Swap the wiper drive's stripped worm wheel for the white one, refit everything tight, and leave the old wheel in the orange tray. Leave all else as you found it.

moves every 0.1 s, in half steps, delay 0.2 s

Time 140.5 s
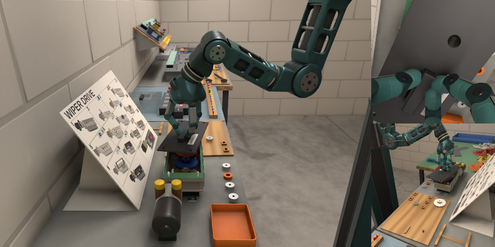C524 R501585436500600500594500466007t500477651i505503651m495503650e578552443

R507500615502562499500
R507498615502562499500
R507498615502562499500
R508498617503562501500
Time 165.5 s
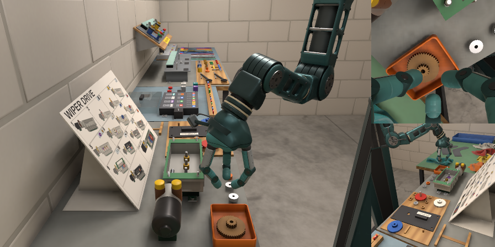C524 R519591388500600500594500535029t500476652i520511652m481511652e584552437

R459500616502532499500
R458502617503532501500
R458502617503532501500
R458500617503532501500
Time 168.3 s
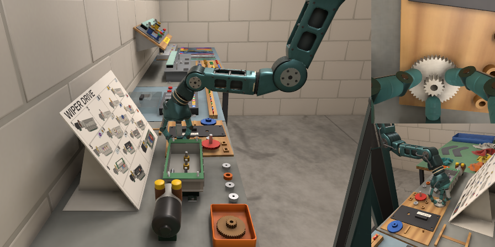C524 R491614469500600500593500463028t500479652i520511652m480511652e572550450

Rt500505500i496498500m504498500
Rt500505500i496498500m504498500
Rt500505500i496498500m502499500
Rt500501499i498499499m502499499
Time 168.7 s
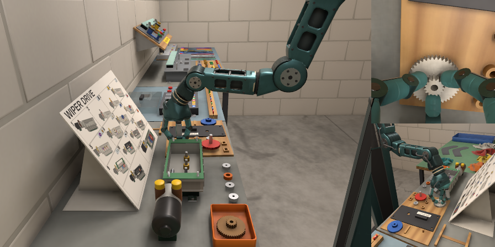C524 R491614469500600500593500463019t500484653i516509653m484509653e572550450

Rt500504497i493496496m507496496
Rt500508495i489493493m512493493
R500498500t500511495i486492493m514492493
R500474500i487493493
R500442500
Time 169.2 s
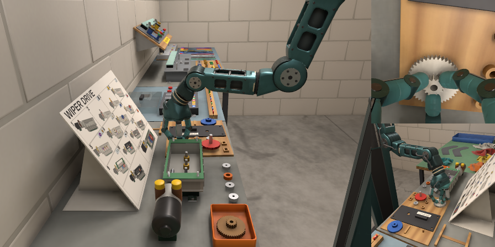C524 R491614469500600500593500463016t500485652i514508652m485509652e572550450

R502410495500498500500
R503392481500494500500
R505410443499484498500
R511444401499472498500
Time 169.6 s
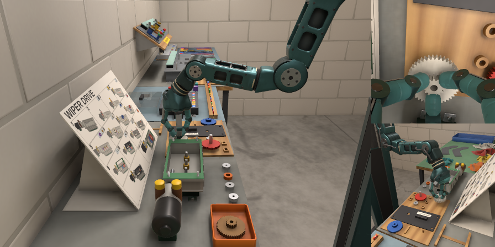C524 R492603469500600500593500463015t500486652i514508652m485509652e573551450

R514474378499466498500
R515492371500464500500
R516498368500462500500
R515500371500462500500
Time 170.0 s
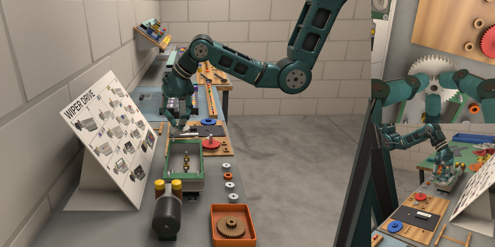C524 R493589451500600500598500480015t500486652i514508652m485509652e574551446

R514502374497464499500
R513508381497466499500
R510524415497476499500
R505538456498486501500
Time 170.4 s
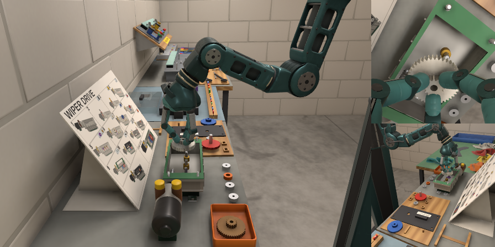C524 R497589423500600501600500508015t500486652i514508652m485509652e575551440

R502530486
hold
hold
hold
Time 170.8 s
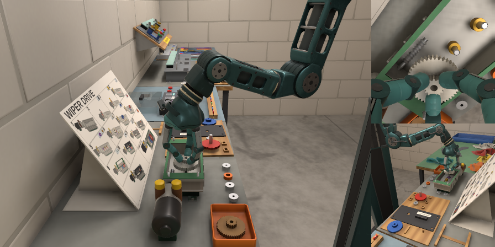C524 R498595411500600500598500520015t500486652i514508652m485509652e576551438

R499504498
R497512499
R498518501
R501520502
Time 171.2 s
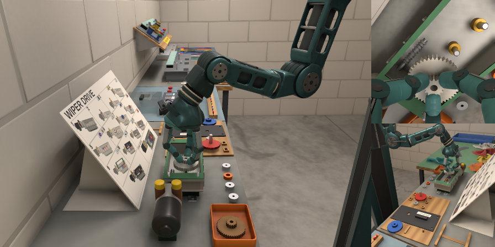C524 R498595411500600500598500520015t500486652i514508652m485509652e576551438

R501514502
hold
hold
hold
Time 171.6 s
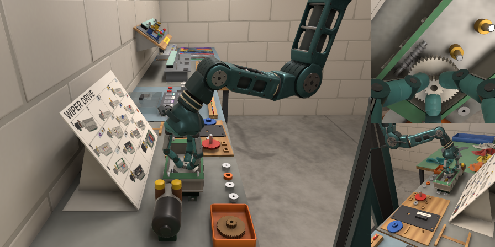C524 R498599411500600500598500520015t500486652i514508652m485509652e576551438

R499506498
R500514500
R502522499
R502524499
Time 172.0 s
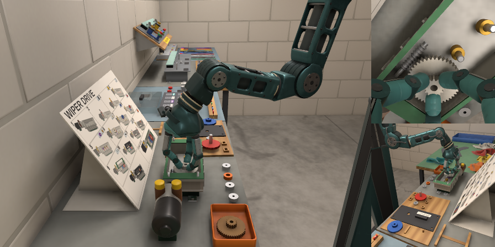C524 R498600411500600500598500520015t500486652i514508652m485509652e576551438

R500516500
hold
hold
hold
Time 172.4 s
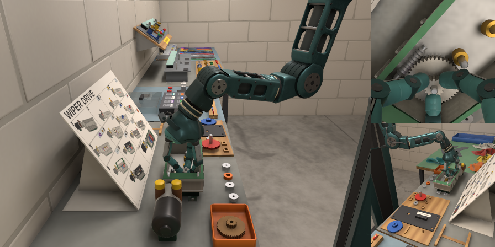C524 R498604411500600500598500520015t500486652i514508652m485509652e577551438

Rt500505498i493497497m507496497
Rt500501500i499500500m501500500
Rt500499500i501500500m499500500
Rt500498500i501501500m499501500
Rt500498499i502501499m498501499
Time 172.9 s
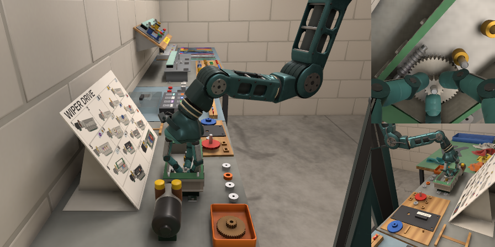C524 R498604411500600500598500520017t500485652i515509652m484509653e577551438

Rt500497500i502501500m498501500
Rt500497500i503502500m496502500
Ri502501500m497502500
Rt500498500
hold
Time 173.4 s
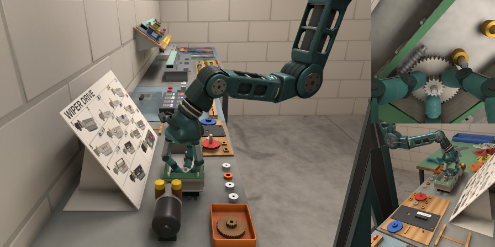C524 R498604411500600500598500520025t500481652i518511652m481511652e577551438

R502500499
R503500501m498501501
R503484503500502500500
R502456504500504500500
R504442529500512500500t500499500m501500500
R512446571500522500500t500498500
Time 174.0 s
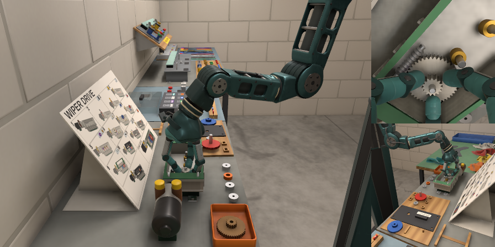C524 R498601411500600500598500519027t500480652i519511652m479512652e577551438

R520464605501530497500
R525484620501534497500
R525496627500538500500
R526500628502540499500
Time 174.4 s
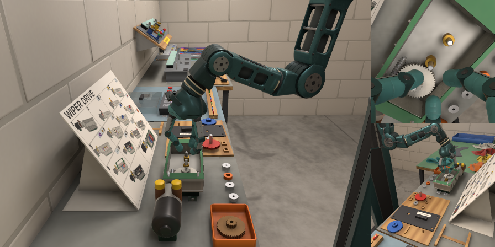C524 R501592424500600500600500505027t500478652i519511652m480511652e580552442

R525502627502540499500
R524502625502540499500
R524502625502540499500
R523500627503540501500
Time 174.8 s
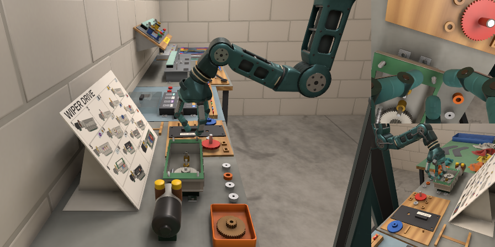C524 R507591455500600499596500472027t500478652i519511652m480511652e587553446

R522500630503540501500
R522500630502540499500
R523500627502540499500
R523500627502538499500
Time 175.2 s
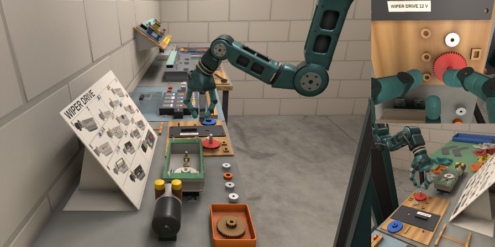C524 R512591479500600499586500448027t500478652i519511652m480511652e587553448

R523502627502534499500
R524504629504534498500
R520524616504530498500
R515558589502524499500
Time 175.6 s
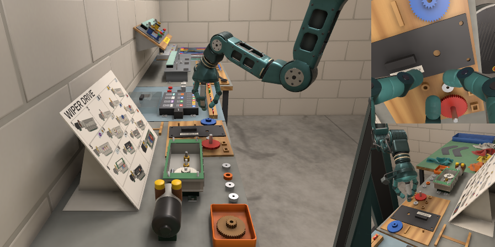C524 R518592506500600499568499427027t500478652i519511652m480511652e581552456

R509574555503514501500
R503568523503504501500
R500544504
R499520498
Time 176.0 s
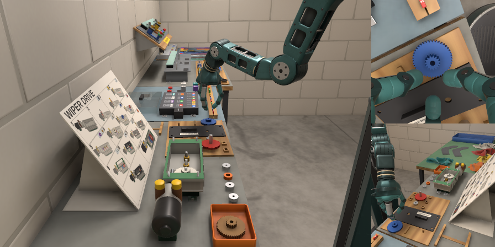C524 R522603526500600499554499416027t500478652i519511652m480511652e577550464

hold
hold
hold
R500514500t500498500i502501500m499501500
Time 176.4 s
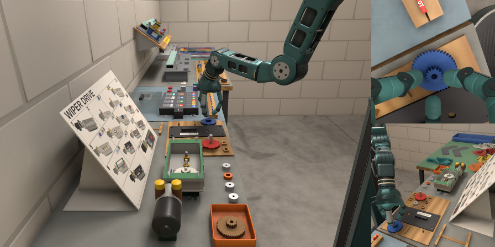C524 R522607526500600500554500416027t500478652i519511652m480511652e577550464

R499530498
R499532498
R499524498
R500512500
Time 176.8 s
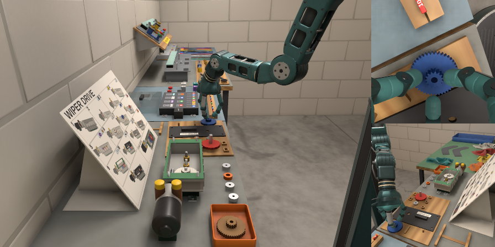C524 R522612526500600500554500416030t500476652i520512652m479512652e577550464

R500504500
hold
hold
Rt500502500i499499500m502499500
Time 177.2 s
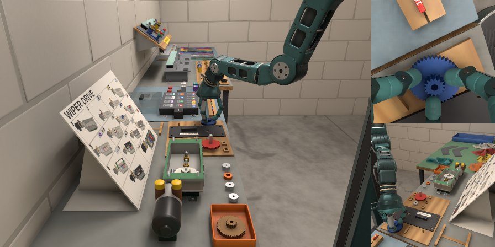C524 R522614526500600500554500416031t500476652i520512652m479512652e577550464

Rt500504500i497498500m504498500
hold
Rt500504500i497498500m504498500
Rt500504500i497498500m504498500
Rt500504500i497498500m504498500
Rt500504500i496498500m504497500
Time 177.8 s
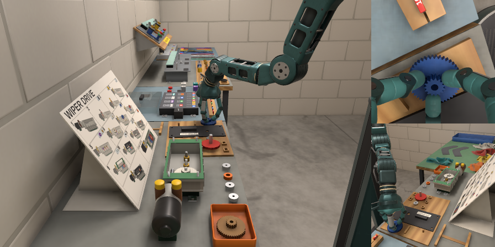C524 R522614526500600500554500416021t500482652i517510652m484509652e577550464

Rt500504500i501500500m500500499
Rt500501499i498499498m503498498
Rt500505497i492495496m509495495
Rt500508495i487492493m514492493
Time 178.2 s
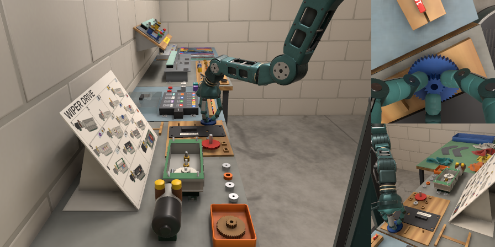C524 R522614526500600500554500416018t500485653i516510653m485509653e577550464

Rt500510495i486492493m514492492
R500496500t500509496m514492493
R500474500
R500448500i488493494
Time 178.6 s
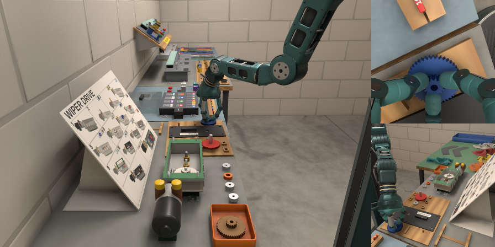C524 R522614526500600500554500416015t500485651i514508651m486508652e577550464

R498416496500498500500
R496398486500496500500
R489410455499490498500
R483436418499484498500
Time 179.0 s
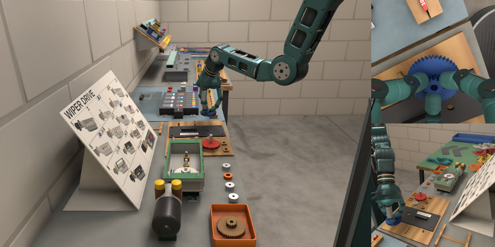C524 R522600525500600500555501416015t500485651i515508652m486508652e577550463

R477468392499480498500
R474490382500478500500
R473500379498478501500
R475502380497478499500
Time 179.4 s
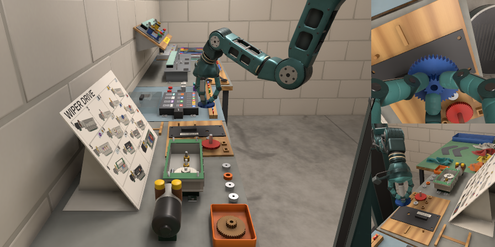C524 R517589507500600501565500424015t500485651i515508652m486508652e579551458

R474502381497476499500
R474500381498476501500
R474500381498478501500
R473500379498478501500
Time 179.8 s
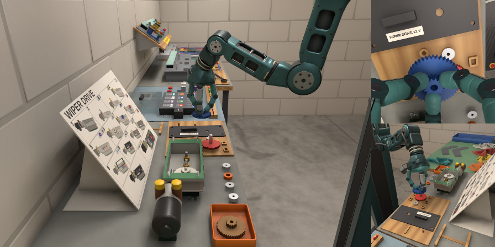C524 R512589481500600500577500436015t500485651i515508652m486508652e584553450

R473500379498476501500
R474500381498476501500
R474500381497478499500
R472500381499478498500
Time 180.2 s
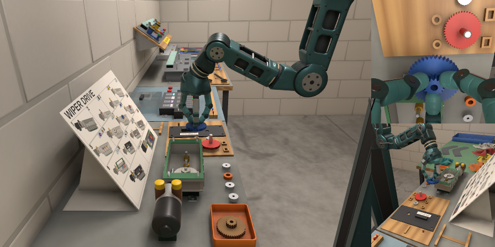C524 R506589455500600501587500450015t500485651i515508652m486508652e584553446

R473502383500478500500
R476510390498478501500
R485524426498486501500
R493536464498492501500
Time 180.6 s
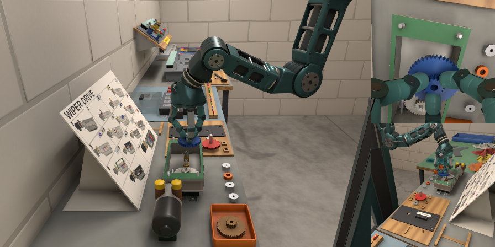C524 R499590427500600501594500467015t500485651i515508652m486508652e576551439

R498526490
hold
hold
R500506500
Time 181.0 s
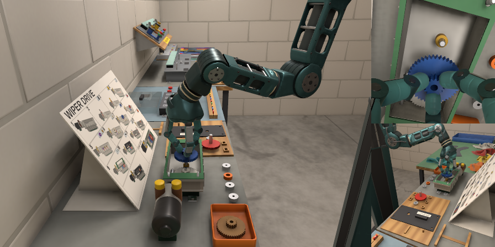C524 R498595422500600501596500471015t500485651i515508652m486508652e576551438

R500514500
R500516500
R500516500
R500520500
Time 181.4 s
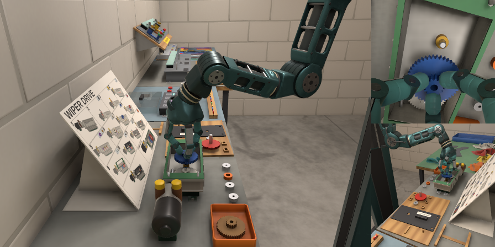C524 R498597422500600500596500471015t500485651i515508652m486508652e576551439

R503524501
R501516502
R500506500
hold
